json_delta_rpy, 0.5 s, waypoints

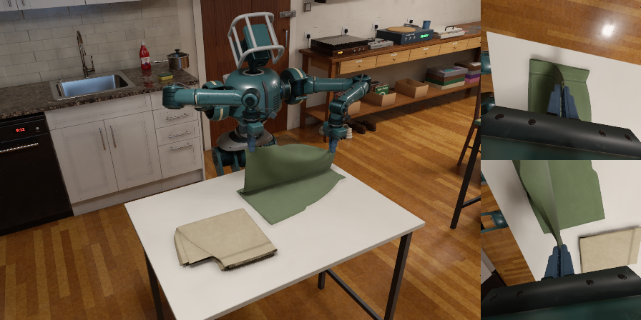R 417 -215 1049, -4 0 -100, 100 2 -4, 2. L 382 213 924, -6 0 -100, 100 0 -6, 4. Base. Camera 1622 -822 1722, -80 37 -47, 44 90 -3

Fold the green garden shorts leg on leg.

{"right": {"position": {"x": 43.2, "y": 3.4, "z": -40.0}, "rotation": {"roll": -0.2, "pitch": 4.1, "yaw": 0.3}, "grip": 0.00}, "left": {"position": {"x": 13.3, "y": 1.1, "z": -17.3}, "rotation": {"roll": -0.1, "pitch": 7.6, "yaw": 0.4}, "grip": 0.00}, "base": {"forward": -0.1, "left": 0.0, "turn_left": 0.0}}
